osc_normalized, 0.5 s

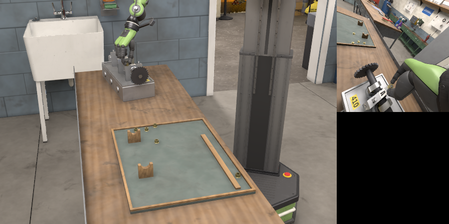R 395 -563 1019, 0 2 -100, 94 -35 -1, 7, tips 16 32 124, 16 63 125, 7 44 69, -11 42 62. Base. Camera 1933 97 1562, -86 -27 -43, -29 96 -1

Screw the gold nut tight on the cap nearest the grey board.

[0.000, 0.000, 0.000, 0.000, 0.000, 0.000, 1.00, -0.033, 0.073, 0.001, 0.045, -0.070, -0.006, 0.000, 0.000, 0.000, 0.000, 0.000, 0.000, 0.000, 0.000, 0.000]
